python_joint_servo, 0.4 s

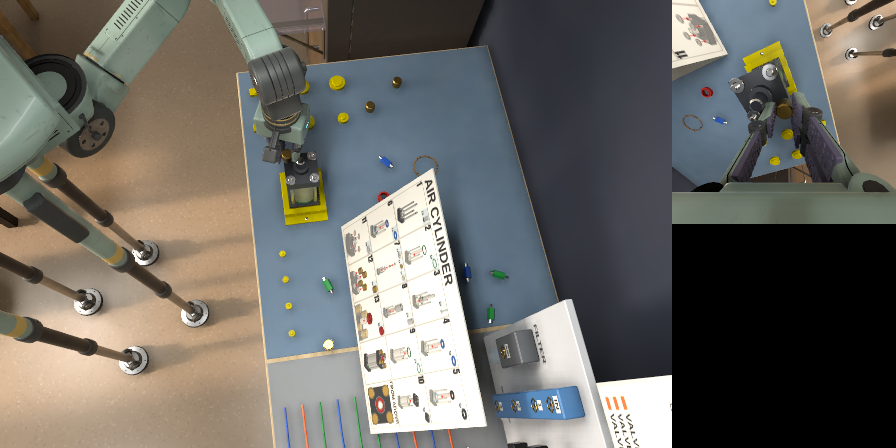R joints -12 107 67 114 65 103 38, 487 -301 1001, 0 0 -100, -55 83 0, 20. Torso joints 617. Base. Camera 224 -694 1938, 24 23 -95, 74 -68 2
arm.servo_j([-0.212, 1.865, 1.174, 1.990, 1.128, 1.789, 0.670])
arm.gripper.move(0.020)
torso.move(0.617)
base.move(0.000, 0.000, 0.000)

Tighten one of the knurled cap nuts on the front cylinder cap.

arm.servo_j([-0.205, 1.854, 1.168, 1.989, 1.134, 1.803, 1.648])
arm.gripper.move(0.012)
torso.move(0.619)
